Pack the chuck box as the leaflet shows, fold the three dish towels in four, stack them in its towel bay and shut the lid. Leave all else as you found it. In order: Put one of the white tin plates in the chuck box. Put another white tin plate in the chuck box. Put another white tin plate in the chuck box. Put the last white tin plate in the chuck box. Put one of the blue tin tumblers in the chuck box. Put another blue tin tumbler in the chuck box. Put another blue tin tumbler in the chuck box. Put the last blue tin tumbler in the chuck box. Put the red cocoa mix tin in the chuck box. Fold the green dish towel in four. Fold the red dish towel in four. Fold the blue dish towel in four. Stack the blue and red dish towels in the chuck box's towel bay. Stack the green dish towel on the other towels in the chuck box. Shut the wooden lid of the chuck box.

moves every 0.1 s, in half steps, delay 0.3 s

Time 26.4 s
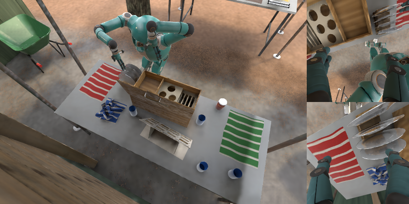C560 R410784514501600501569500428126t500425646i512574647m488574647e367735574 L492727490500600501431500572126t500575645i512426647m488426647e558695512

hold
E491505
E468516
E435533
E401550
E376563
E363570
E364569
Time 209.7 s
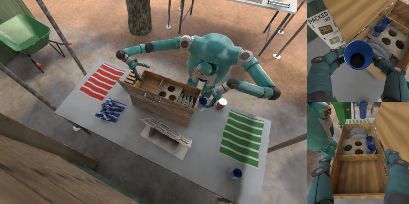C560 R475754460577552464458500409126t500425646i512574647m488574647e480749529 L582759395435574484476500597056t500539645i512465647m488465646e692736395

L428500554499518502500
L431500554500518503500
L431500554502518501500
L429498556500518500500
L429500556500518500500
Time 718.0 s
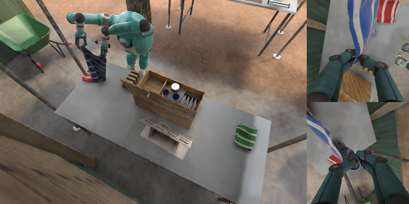C560 R343732511479588458431456442000t500497646i512504646m488503647e313712587 L387750505471592473516532593000t500503645i512498646m488496647e477690521

R508496523497532484500e499482518 L514480507503508492500
R508498523499532483500e498494510 L516480506503506492500
R510498522500532485500e500492509 L516478506503506492500
R511500524500532485500 L514478507504508494500
R512500527501532484500e500488513 L512480508504508494500
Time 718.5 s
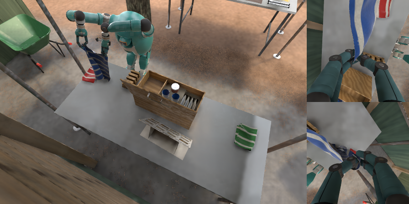C560 R345731517481591462411468468000t500497646i512504646m488503647e312709591 L391745507477595478525528593000t500503644i512498646m488496647e479690521

R512500527501532484500e501482517 L512480508504506494500
R512502527500534487500e501484517 L512480508503506492500
R513502529500534487500 L514478507503506492500e501504497
R515502528501532484500 L514480507503508492500t500474483e500510491
R515500528501532484500e499486518 L513478505502508495500e502506495
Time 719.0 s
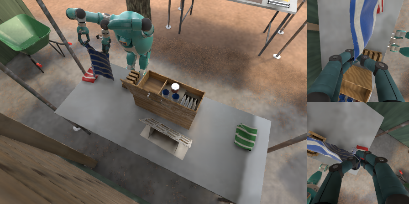C560 R348731523483593468402481496000t500497646i512504646m488503647e312706594 L395739509481597483532523592000t500503644i512498646m488496647e480689522

R512504527502532486500e501482522 L513482505504506494500
R512502527502530486500e500486520 L512482508504506494500
R509500516500520491500 L507488506
L503498501501502497500
R500500500
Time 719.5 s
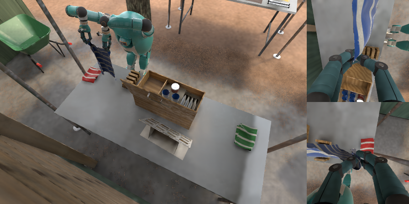C560 R352732531486595473404494527000t500498646i512504646m488503647e312702598 L399733511486598487539518590000t500503644i512498646m488496647e480690521

hold
hold
hold
hold
L500500500
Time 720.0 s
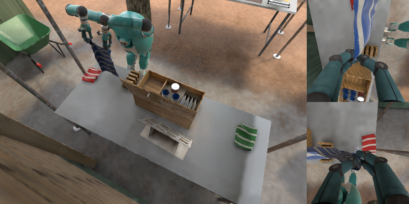C560 R353732533488596475406497535000t500498646i512504646m488503647e312701600 L399732512487598488541516590000t500503644i512498646m488496647e480689522

hold
hold
hold
hold
hold
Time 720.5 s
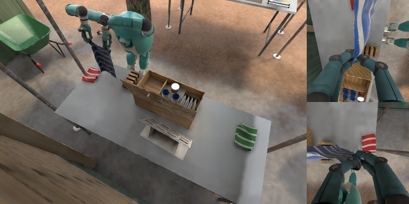C560 R353732534488596475406497535000t500498646i512504646m488503647e312701600 L399732512487598488541516590000t500503644i512498646m488496647e480689522

hold
hold
hold
hold
hold
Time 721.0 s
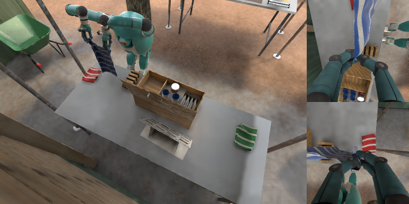C560 R353732534488596475406497535000t500498646i512504646m488503647e312701600 L399732512487598488541516590000t500503644i512498646m488496647e480689522

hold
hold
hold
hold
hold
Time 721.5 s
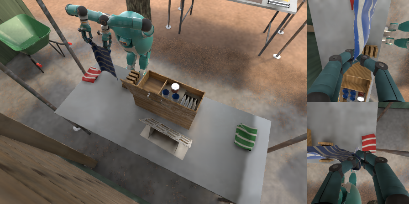C560 R353732534488596475406497535000t500498646i512504646m488503647e312701600 L399732512487598488541516590000t500503644i512498646m488496647e480689522

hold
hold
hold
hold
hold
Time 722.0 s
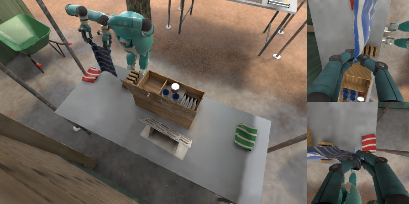C560 R353732534488596475406497535000t500498646i512504646m488503647e312701600 L399732512487598488541516590000t500503644i512498646m488496647e480689522

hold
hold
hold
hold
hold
